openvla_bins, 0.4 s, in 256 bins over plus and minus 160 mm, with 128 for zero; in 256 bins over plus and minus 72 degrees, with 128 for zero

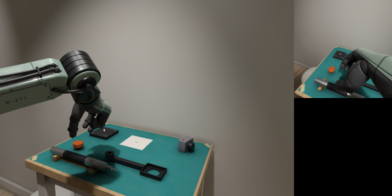R -205 97 615, -44 81 39, 43 -19 88, 44, tips 20 24 148, 30 86 150, 8 88 149, -13 48 79. Camera 347, 3 -98 -22

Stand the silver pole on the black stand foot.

126 156 121 130 128 131 97 128 127 128 128 129 128 128 128 129 127 128 128
